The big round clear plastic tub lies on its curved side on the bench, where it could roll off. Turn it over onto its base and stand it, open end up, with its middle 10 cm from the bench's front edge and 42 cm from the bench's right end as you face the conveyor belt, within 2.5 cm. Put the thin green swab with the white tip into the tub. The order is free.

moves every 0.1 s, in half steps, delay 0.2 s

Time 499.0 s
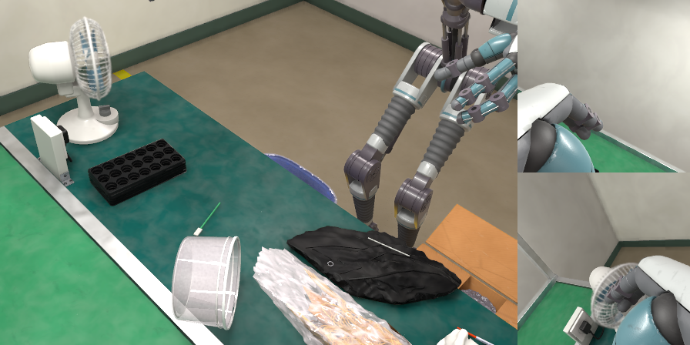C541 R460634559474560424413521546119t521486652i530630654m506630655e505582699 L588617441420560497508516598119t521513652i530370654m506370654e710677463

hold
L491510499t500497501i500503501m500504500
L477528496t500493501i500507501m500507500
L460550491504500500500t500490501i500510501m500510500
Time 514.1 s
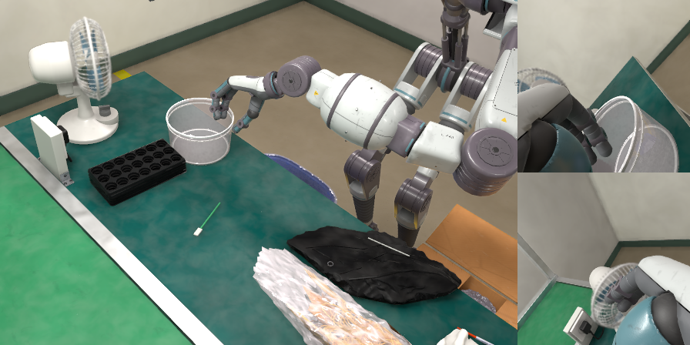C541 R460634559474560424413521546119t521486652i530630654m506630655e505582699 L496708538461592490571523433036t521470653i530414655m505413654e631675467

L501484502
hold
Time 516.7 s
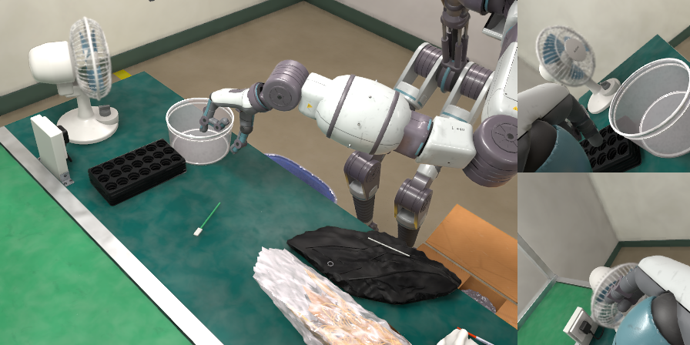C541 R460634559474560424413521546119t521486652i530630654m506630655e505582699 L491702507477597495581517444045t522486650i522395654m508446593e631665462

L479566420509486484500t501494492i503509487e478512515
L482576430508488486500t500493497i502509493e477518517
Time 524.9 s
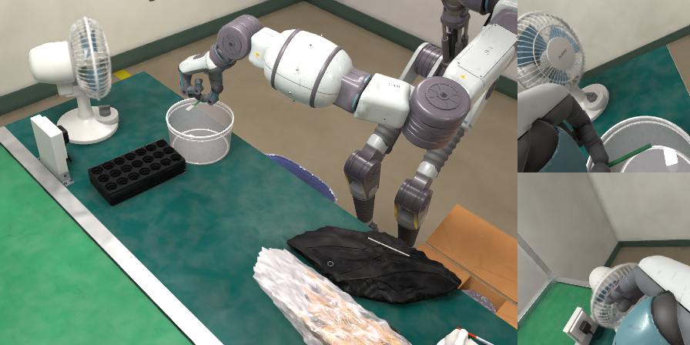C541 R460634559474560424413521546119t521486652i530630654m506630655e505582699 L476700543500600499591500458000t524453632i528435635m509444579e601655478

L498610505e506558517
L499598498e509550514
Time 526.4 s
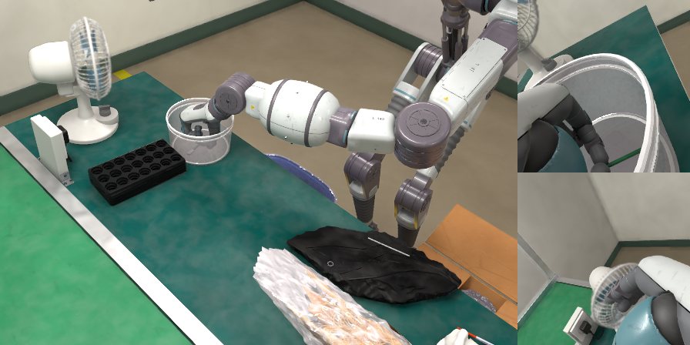C541 R460634559474560424413521546119t521486652i530630654m506630655e505582699 L476739547500600500591500458000t524453632i528435635m509444579e601676486

Lt500501500i500499500
Lt500503500i499495500m500501504
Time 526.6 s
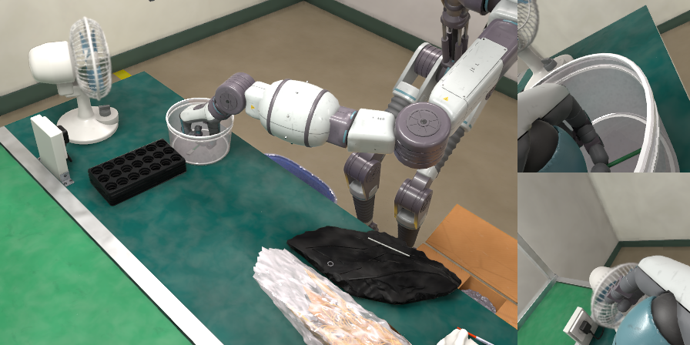C541 R460634559474560424413521546119t521486652i530630654m506630655e505582699 L476739547500600500591500458000t524453633i528435635m509444579e601676486

Lt500507500i499491500m500500507
Li499491500m500500507
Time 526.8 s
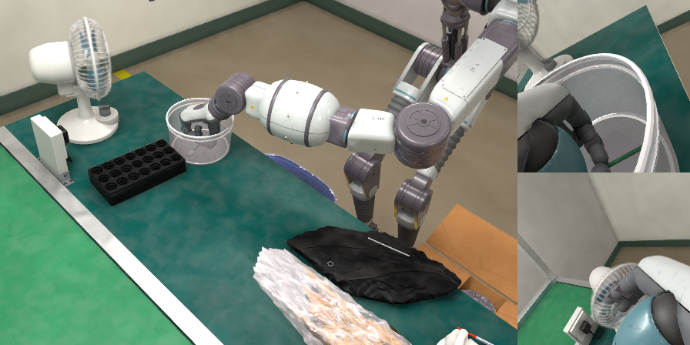C541 R460634559474560424413521546119t521486652i530630654m506630655e505582699 L476739547500600500591500458000t524454633i528434635m509444579e601676486

Lm500500508
Lt500500501m500501506
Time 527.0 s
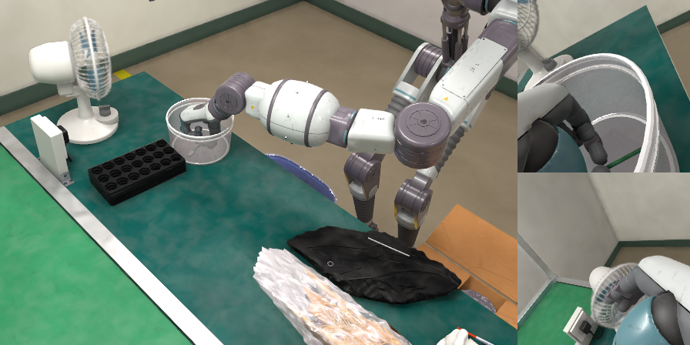C541 R460634559474560424413521546119t521486652i530630654m506630655e505582699 L476739547500600500591500458000t524456633i527430635m509445583e601676486

L500496500m500501505
L500480500m500500503
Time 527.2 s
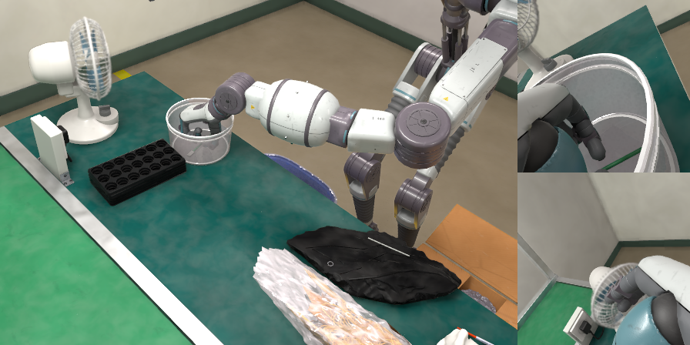C541 R460634559474560424413521546119t521486652i530630654m506630655e505582699 L476739547500600500591500458005t524460633i527425635m509445587e601676486

L500458500m500500502e496474489
L500432500e494458483
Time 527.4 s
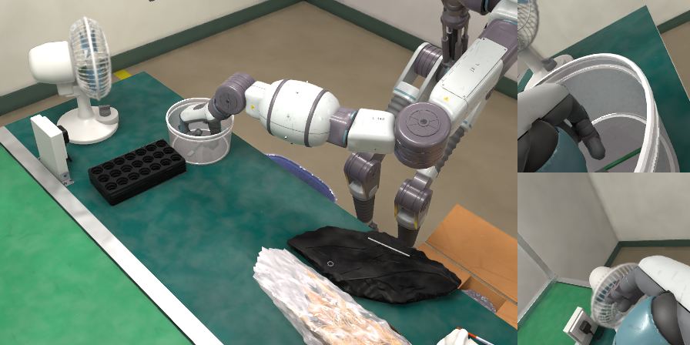C541 R460634559474560424413521546119t521486652i530630654m506630655e505582699 L476739547500600500591500458005t524460633i527424635m509446591e601676486

L500412500
L501402502
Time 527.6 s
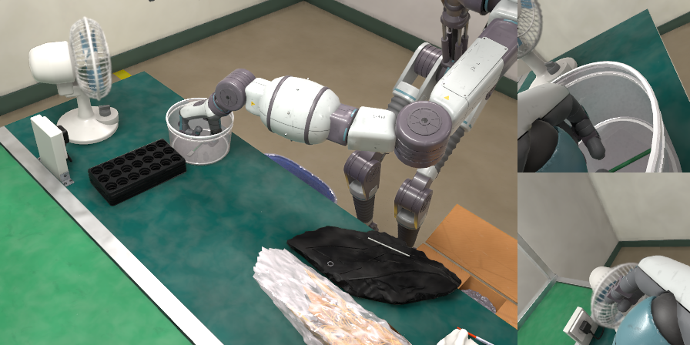C541 R460634559474560424413521546119t521486652i530630654m506630655e505582699 L476735547500600500591500458004t524459634i527424635m509446592e601673485

L503400501500500500500
L506396500498500507500e504452477
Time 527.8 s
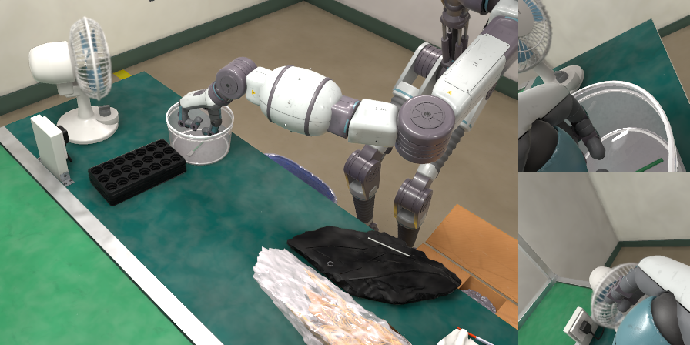C541 R460634559474560424413521546119t521486652i530630654m506630655e505582699 L475726547499600500591501458004t524459634i527424635m509446593e600668483

L515398501499500515500t500502500i500498500e520458467
L537406503499500522500t500505500i499495500
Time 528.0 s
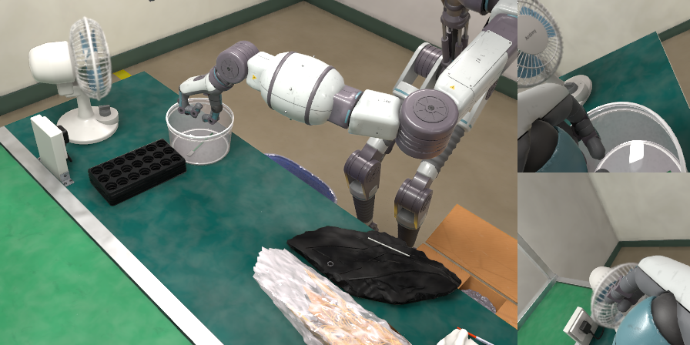C541 R460634559474560424413521546119t521486652i530630654m506630655e505582699 L476715547499600500591501458004t524459634i527424635m509446593e600664482

L555418505498500524500t500508500i499493500
L563436504498500524500
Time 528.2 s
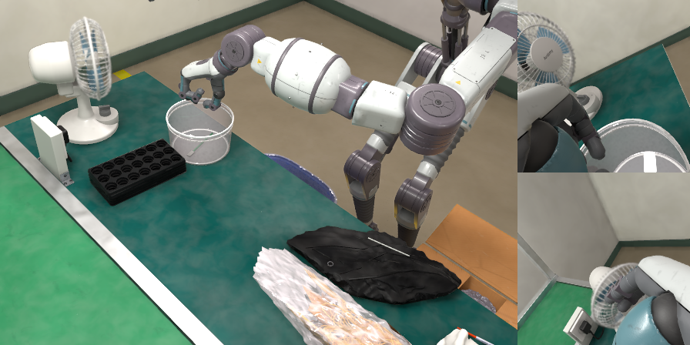C541 R460634559474560424413521546119t521486652i530630654m506630655e505582699 L477704547494600499591505458005t524460634i527424635m509446593e602659478

L562454505499500520500
L551474505498500511500
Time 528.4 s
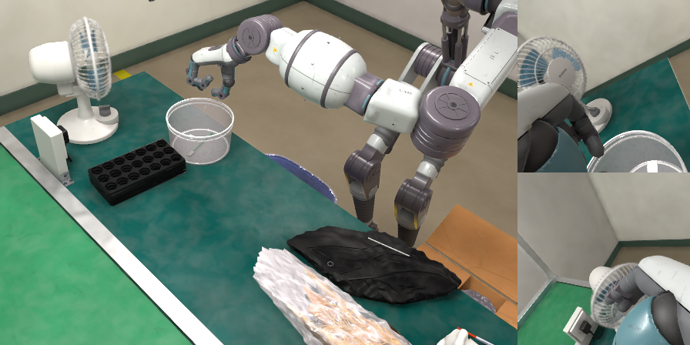C541 R460634559474560424413521546119t521486652i530630654m506630655e505582699 L482695548485599498590513458011t524464634i526419635m509446593e607658473

L536482504500500504500
L516490503501500502500
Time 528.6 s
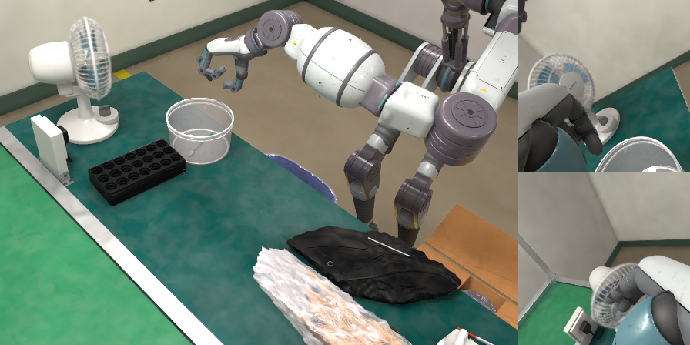C541 R460634559474560424413521546119t521486652i530630654m506630655e505582699 L488689548477597498588520458015t524467634i526417635m509446593e614659469

L505498502
Le499492498
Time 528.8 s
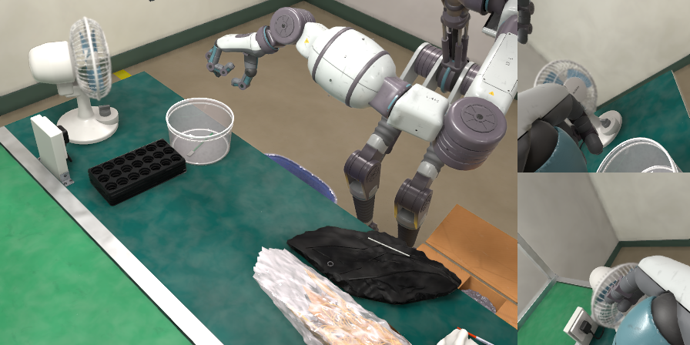C541 R460634559474560424413521546119t521486652i530630654m506630655e505582699 L493687548474597497588522458016t524467634i526417635m509446593e617659467

hold
hold
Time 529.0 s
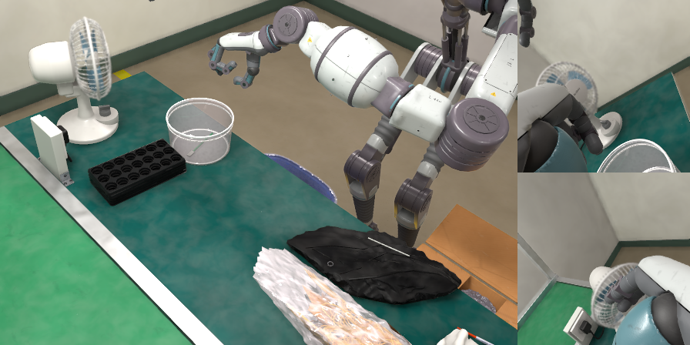C541 R460634559474560424413521546119t521486652i530630654m506630655e505582699 L493687549474596497588523458016t524467634i526417635m509446593e618659467

hold
hold
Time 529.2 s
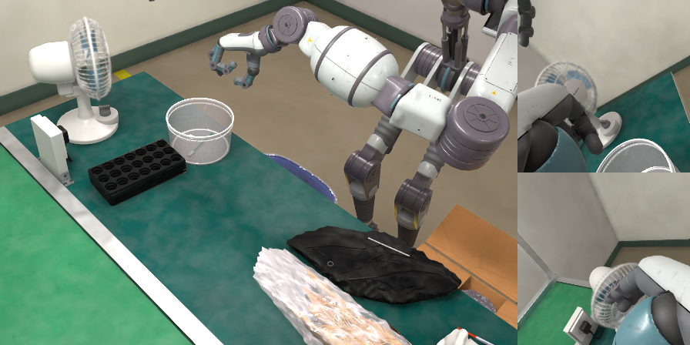C541 R460634559474560424413521546119t521486652i530630654m506630655e505582699 L493687549474596497588523458016t524467634i526417635m509446593e618658467

hold
hold
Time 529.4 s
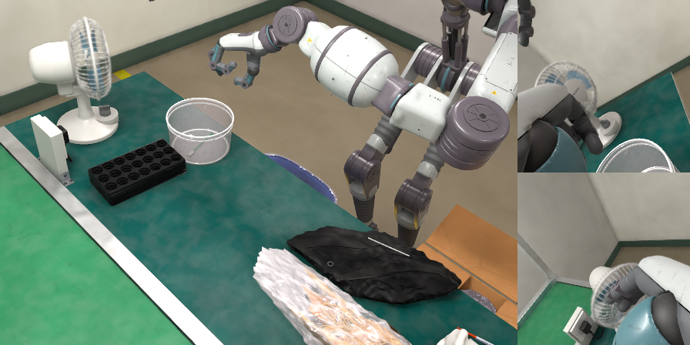C541 R460634559474560424413521546119t521486652i530630654m506630655e505582699 L493687549474597497588523458016t524467634i526417635m509446593e618658467

hold
hold
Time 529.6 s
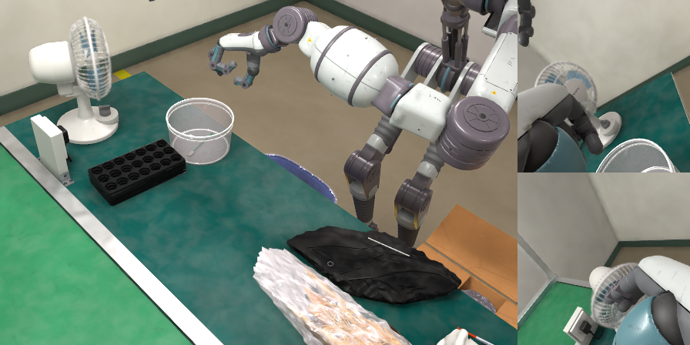C541 R460634559474560424413521546119t521486652i530630654m506630655e505582699 L493687549474597497588523458016t524467634i526417635m509446593e618658467

hold
hold
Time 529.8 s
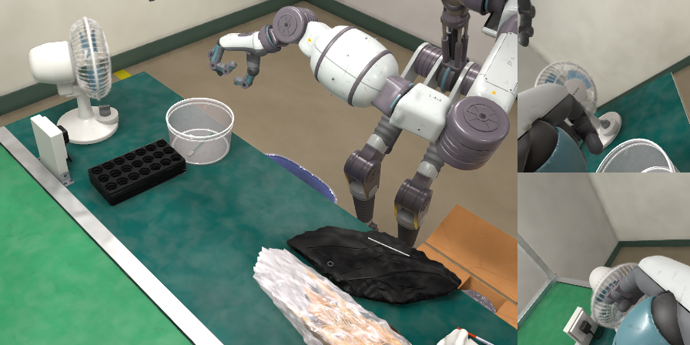C541 R460634559474560424413521546119t521486652i530630654m506630655e505582699 L493687549474597497588523458016t524467634i526417635m509446593e617658467

hold
hold
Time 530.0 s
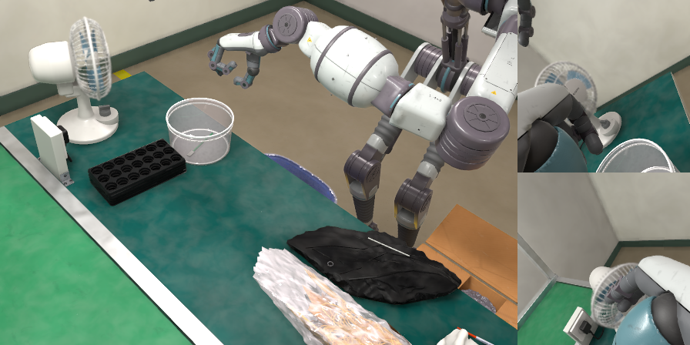C541 R460634559474560424413521546119t521486652i530630654m506630655e505582699 L493687549474597497588523458016t524467634i526417635m509446593e617658467

done
